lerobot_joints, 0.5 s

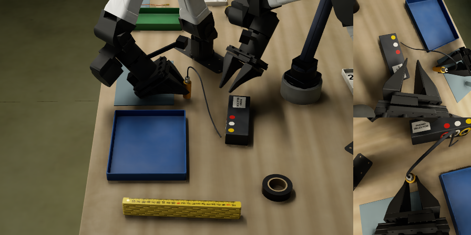R joints 5 19 121 68 61 43, 236 -176 36, -44 46 -77, 72 70 0, 19. L joints 90 30 91 64 131 -73, 206 -63 88, 65 7 -76, 23 -97 11, 23. Camera 1030 696 884, -52 -59 -62, -75 66 -1
{"right_j1.pos": 4.6, "right_j2.pos": 19.0, "right_j3.pos": 120.9, "right_j4.pos": 67.5, "right_j5.pos": 60.5, "right_j6.pos": 43.1, "right_grip.pos": 26, "left_j1.pos": 89.5, "left_j2.pos": 29.6, "left_j3.pos": 90.7, "left_j4.pos": 64.4, "left_j5.pos": 130.7, "left_j6.pos": -72.7, "left_grip.pos": 31}

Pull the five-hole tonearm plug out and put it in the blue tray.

{"right_j1.pos": 7.3, "right_j2.pos": 23.0, "right_j3.pos": 118.2, "right_j4.pos": 65.6, "right_j5.pos": 59.2, "right_j6.pos": 45.9, "right_grip.pos": 12, "left_j1.pos": 91.7, "left_j2.pos": 32.9, "left_j3.pos": 90.9, "left_j4.pos": 51.8, "left_j5.pos": 138.1, "left_j6.pos": -93.0, "left_grip.pos": 31}
